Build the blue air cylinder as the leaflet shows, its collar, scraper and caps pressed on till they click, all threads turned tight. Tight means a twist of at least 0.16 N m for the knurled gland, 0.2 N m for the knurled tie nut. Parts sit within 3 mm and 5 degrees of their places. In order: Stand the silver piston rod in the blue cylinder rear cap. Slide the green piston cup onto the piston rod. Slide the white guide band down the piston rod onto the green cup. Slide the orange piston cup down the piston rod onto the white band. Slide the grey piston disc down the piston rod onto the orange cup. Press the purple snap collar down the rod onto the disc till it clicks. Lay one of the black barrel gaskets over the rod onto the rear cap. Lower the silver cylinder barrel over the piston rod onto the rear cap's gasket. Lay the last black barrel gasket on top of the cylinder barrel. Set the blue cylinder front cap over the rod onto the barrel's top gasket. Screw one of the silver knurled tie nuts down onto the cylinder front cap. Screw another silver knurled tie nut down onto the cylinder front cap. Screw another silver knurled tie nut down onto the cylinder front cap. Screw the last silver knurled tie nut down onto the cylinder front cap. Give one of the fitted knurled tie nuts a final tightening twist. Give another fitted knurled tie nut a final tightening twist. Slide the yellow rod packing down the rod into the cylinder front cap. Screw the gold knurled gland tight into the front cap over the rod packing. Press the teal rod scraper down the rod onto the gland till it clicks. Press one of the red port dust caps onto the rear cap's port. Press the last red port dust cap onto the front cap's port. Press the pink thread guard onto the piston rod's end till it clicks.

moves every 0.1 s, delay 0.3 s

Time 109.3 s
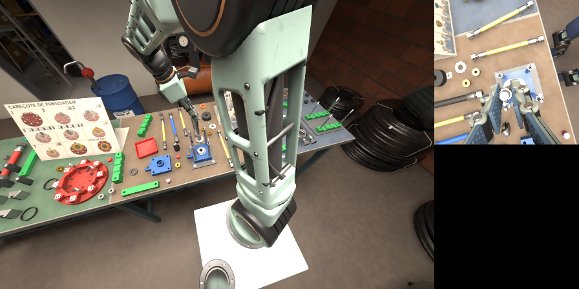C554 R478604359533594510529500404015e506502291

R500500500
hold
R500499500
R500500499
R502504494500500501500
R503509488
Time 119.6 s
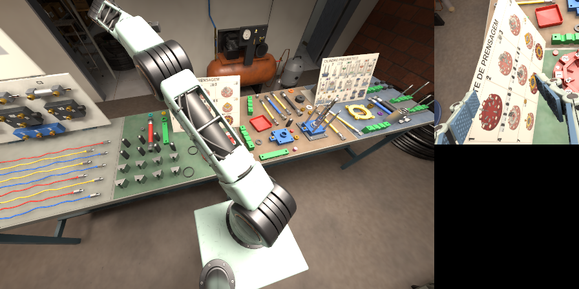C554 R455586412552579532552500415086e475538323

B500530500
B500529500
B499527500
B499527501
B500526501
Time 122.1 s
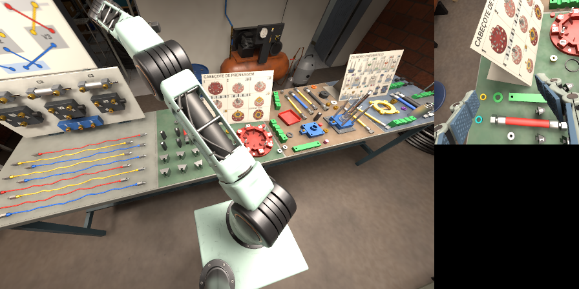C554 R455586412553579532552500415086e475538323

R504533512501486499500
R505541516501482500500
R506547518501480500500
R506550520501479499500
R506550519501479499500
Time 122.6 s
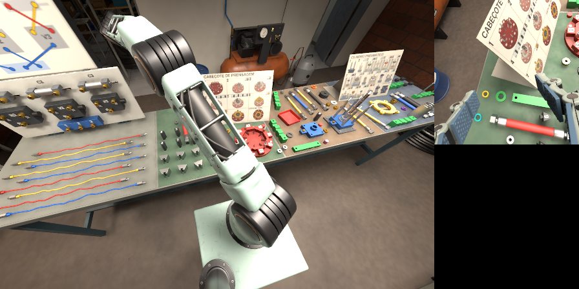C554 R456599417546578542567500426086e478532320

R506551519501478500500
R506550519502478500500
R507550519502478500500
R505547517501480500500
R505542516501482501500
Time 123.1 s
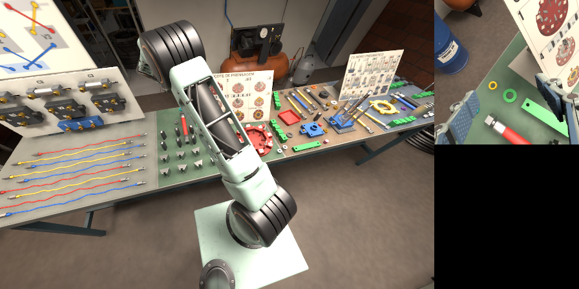C554 R460626428528576559591499458086e482531323

R505535513501485501500
R504527510501488500500
R502518507501492500500
R501512504500495500500
hold
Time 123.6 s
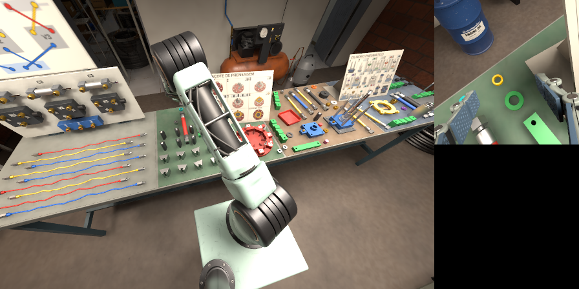C554 R462647436509575566599500487086e482538328

R501501501
hold
hold
R500510501501500500467
R500519502
R499524501
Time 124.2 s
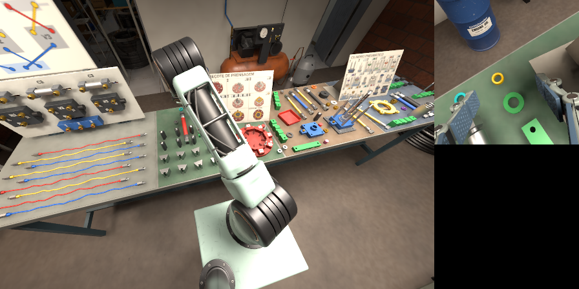C554 R462650437506575566600500492086e481539329

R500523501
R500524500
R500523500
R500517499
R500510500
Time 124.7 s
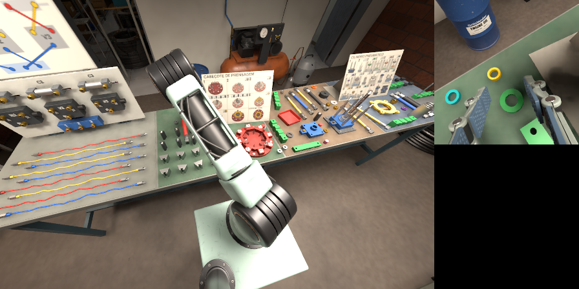C554 R462660438506574567600500492053e474549330

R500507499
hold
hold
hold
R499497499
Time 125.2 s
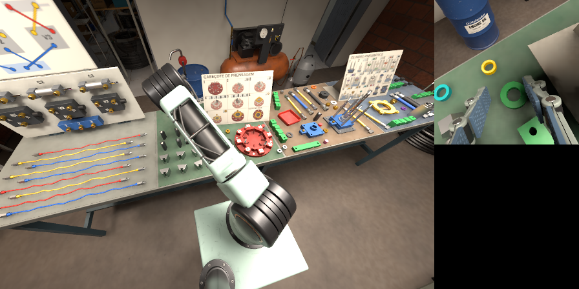C554 R462665438506573568600499492052e470553330

R499488500
R500478501
R500474500500500501534
R500475499
R500477500
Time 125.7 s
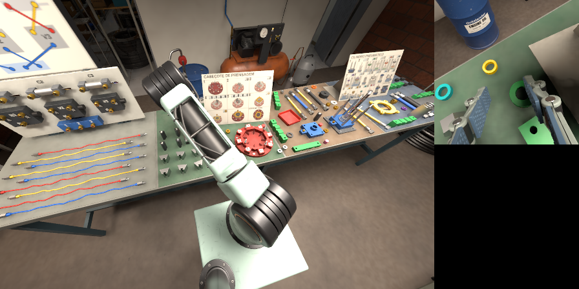C554 R462662437506574567600499492053e474548329

R500482501
R500488500
R500494500
hold
hold
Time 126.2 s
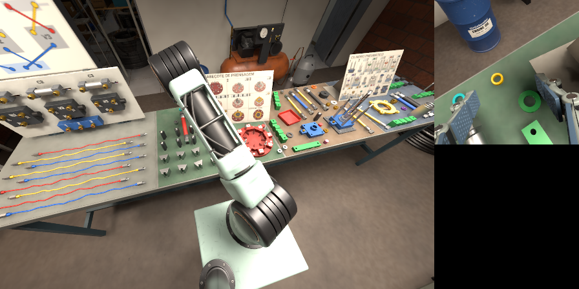C554 R462651437505574567600500492087e480540329

hold
hold
hold
R500502500500509500462
R502503500500519500500
R505506500500527500500
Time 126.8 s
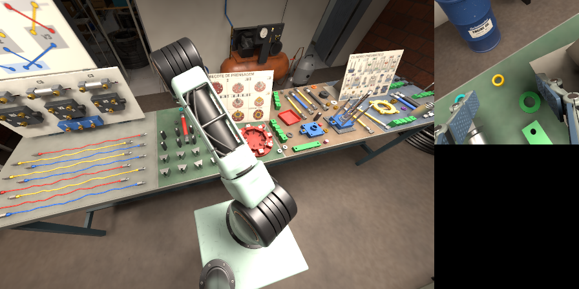C554 R462649437505574567600500492087e481540329

R511509499500532500500
R513511498500532500500
R512512497500527500500
R509516498500517499500
R505521499500508499500
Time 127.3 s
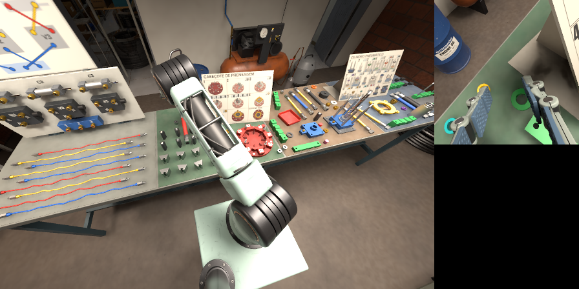C554 R466653437536574556584501445049e476553334

R502523500
R501521500
R500517500
R499513500
hold
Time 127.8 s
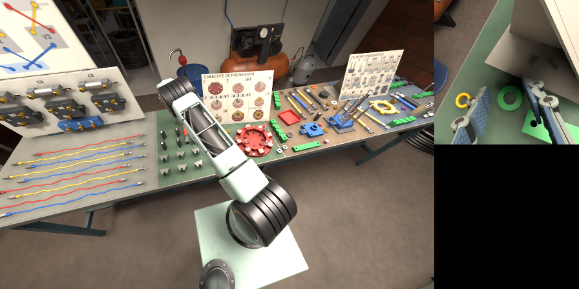C554 R469664436546574549573500432049e474566337

R500502500
hold
hold
R500500501500500500485
hold
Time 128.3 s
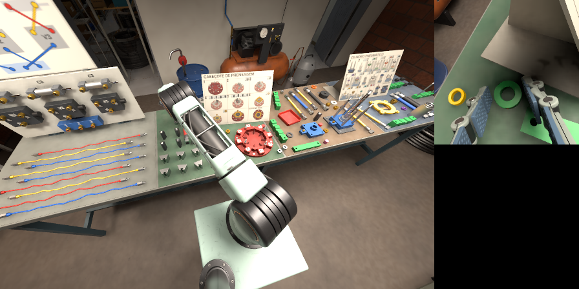C554 R468667436545574550574500433049e473568338

R500500500
hold
hold
hold
R500500500500500500490
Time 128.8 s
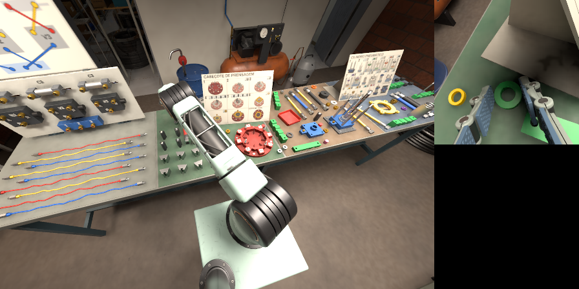C554 R468667437545574550574500433040e473568338

hold
hold
hold
hold
R500488500
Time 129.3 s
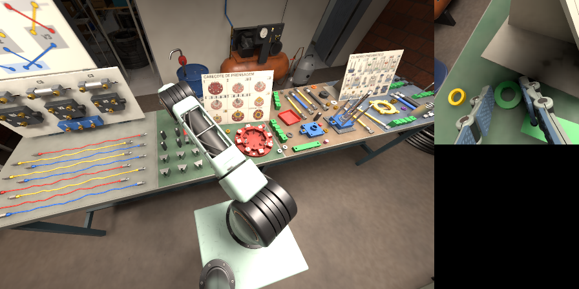C554 R468667437545574550574500433039e473568338

R499476499
R494464496
R489458492500501500500
R486453486500502500500
R488454479500503500500
R501460471500506500500
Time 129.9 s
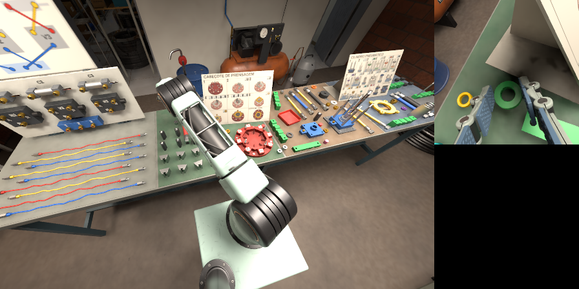C554 R467656435545574550574501433039e474558335

R516465464499510499500
R529471462499513499500
R535476464499515500500
R541478466499517499500
R542479470499518499500
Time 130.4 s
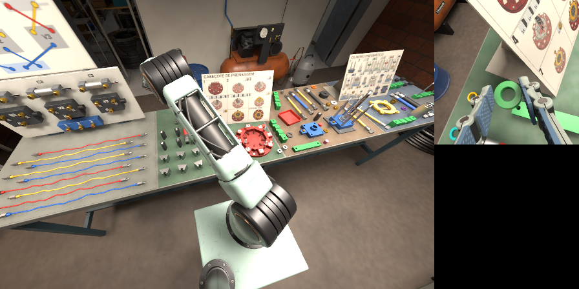C554 R468634421550574545566501425039e476538324

R546481474500520499500
R549483477500522499500
R553484480499523500500
R552484483499523500500
R549486485499522500500
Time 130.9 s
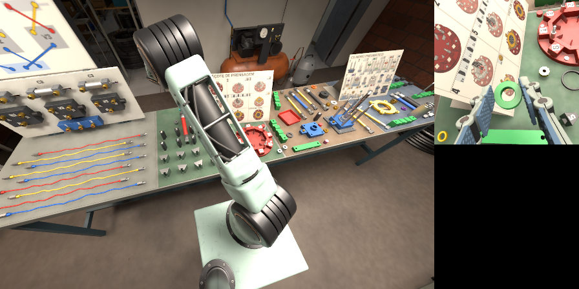C554 R491622404562574527539501408039e484526319

R545487487499520499500
R536490489500517499500
R529492491500513499500
R520494494500509500500
R513496496500506500500
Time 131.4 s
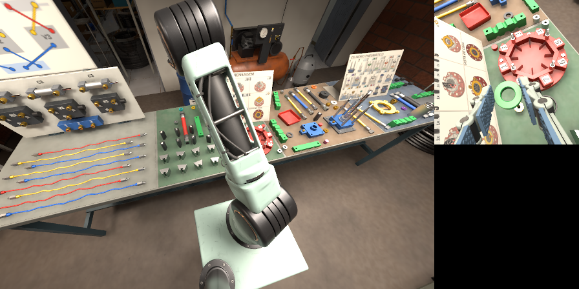C554 R516615396567574500500500400039e493523321

R506498498
hold
hold
hold
B500498500
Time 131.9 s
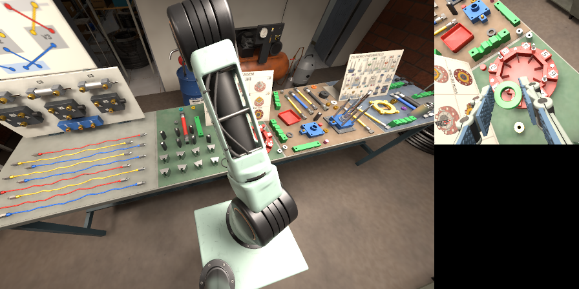C554 R524612393566574492488500401039e495522322

B500496500
B500493500
B500491500
B500488500
B500486500
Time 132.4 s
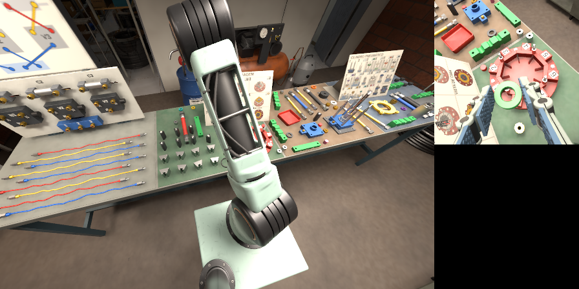C554 R524612393567574492488500401039e496522322

B500484500
B500482500
B500480500
B500478500
B500476500
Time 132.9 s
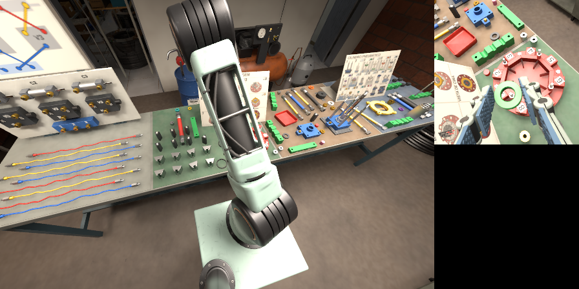C554 R524612393567574492488500401039e496522322

B500474500
B500473500
B500472500
B500469500
B500468500
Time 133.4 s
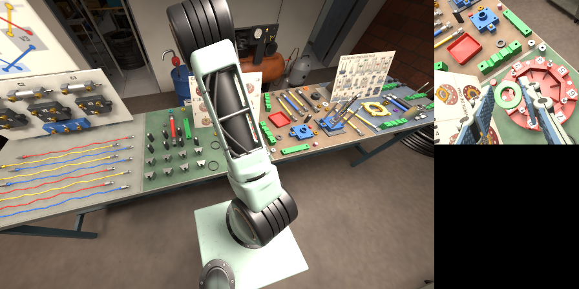C554 R524613393566574492488500401039e496522322

B500466500
B500465500
B500464500
B500463500
B500462501
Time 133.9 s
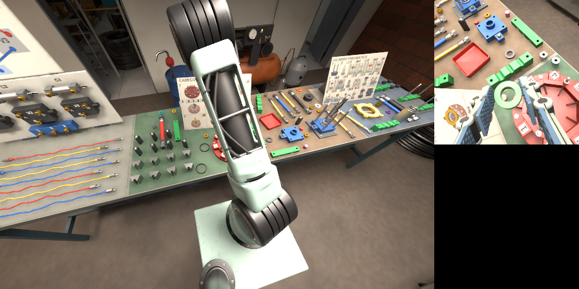C554 R524612393566574492488500401039e497522322

B500461501
B500460500
B500460500
B500460500
B500459500
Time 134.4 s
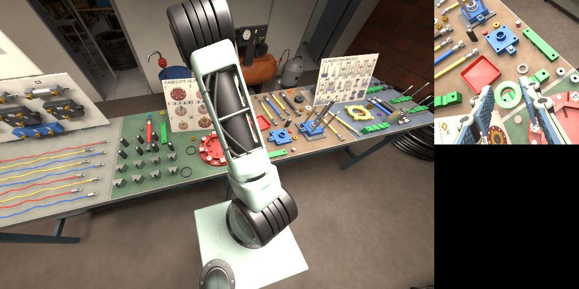C554 R524612393566574492488500401039e497522323

B500460500
B500460500
B500459500
B500460500
B500460500
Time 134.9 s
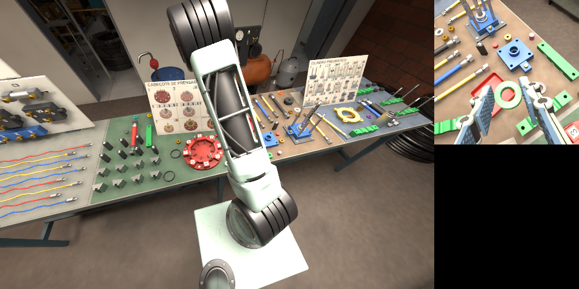C554 R524612393566574492488500401039e497522323

B500461500
B500462500
B499463500
B499463500
B500465500
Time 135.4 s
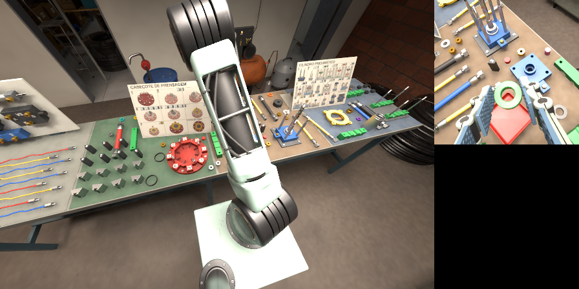C554 R524613393566574492488500401039e497522322

B501466500
B500467500
B500468500
B500470500
B500471500
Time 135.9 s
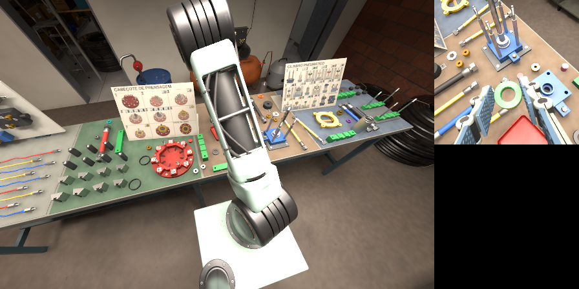C554 R524612393566574492488500401039e497522322

B500473500
B500475500
B500477500
B500479500
B500481500
